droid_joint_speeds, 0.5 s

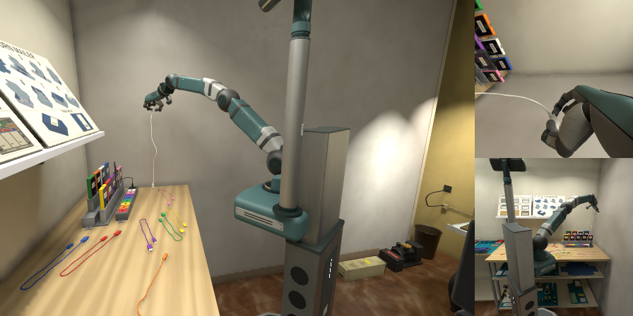R joints -4 42 39 40 -52, 844 38 484, 53 -44 -72, 72 69 11, 3, tips 20 35 106, 20 60 107, 6 45 63. Torso joints 650. Base. Camera -344 781 501, 61 -77 -20, -78 -62 3

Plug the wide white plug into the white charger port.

[0.08, 0.15, -0.26, 0.09, 0.01, 1.00, 0.000, 0.000, 0.000, 0.000, 0.000, 0.000, 0.000, 0.000, 0.000, 0.000, 0.000, 0.000, 0.000]
